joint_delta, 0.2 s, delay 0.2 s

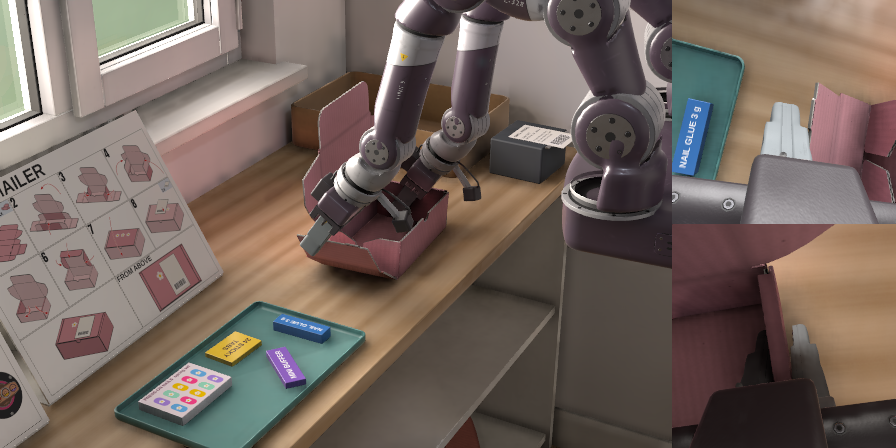R joints -14 39 43 91 24 -28 -12, 506 -123 25, 56 -6 -83, 0 -100 7, 16. L joints 4 19 49 97 -6 -20 3, 504 213 104, 57 0 -82, 1 -100 0, 0. Torso joints 699. Base. Camera -238 1553 877, 42 -80 -44, -89 -45 -2

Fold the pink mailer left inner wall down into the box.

R498505504497502484499497 L429476493511577520497515
